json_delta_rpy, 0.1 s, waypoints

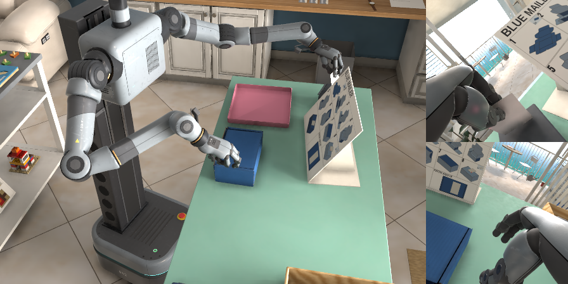R 501 -98 953, 0 26 -96, 98 18 4, 61, tips 17 8 123, 27 86 125, 6 85 124, -13 40 67. L 661 627 950, 40 -5 -92, -91 10 -40, 0, tips 16 -41 123, 24 -51 125, 6 -52 123, -13 -41 58. Base. Camera 1036 -1113 1985, -38 67 -64, 88 48 -2

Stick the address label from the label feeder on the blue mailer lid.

{"right": {"position": {"x": -0.7, "y": 0.4, "z": 0.3}, "rotation": {"roll": -0.2, "pitch": 0.4, "yaw": -0.1}, "thumb": {"thumb_x": -0.2, "thumb_y": -0.3, "thumb_z": 0.1}, "index": {"index_x": 0.0, "index_y": -0.1, "index_z": 0.0}, "middle": {"middle_x": 0.0, "middle_y": 0.3, "middle_z": -0.2}, "ring": {"ring_x": -0.1, "ring_y": 0.1, "ring_z": -0.6}}, "left": {"position": {"x": 8.6, "y": 0.4, "z": 47.0}, "rotation": {"roll": 0.5, "pitch": 5.1, "yaw": 0.0}, "thumb": {"thumb_x": 4.6, "thumb_y": -28.4, "thumb_z": -14.4}, "index": {"index_x": -1.8, "index_y": 18.3, "index_z": -8.6}, "middle": {"middle_x": 0.0, "middle_y": 10.5, "middle_z": -5.6}, "ring": {"ring_x": 0.1, "ring_y": -0.1, "ring_z": -0.2}}}
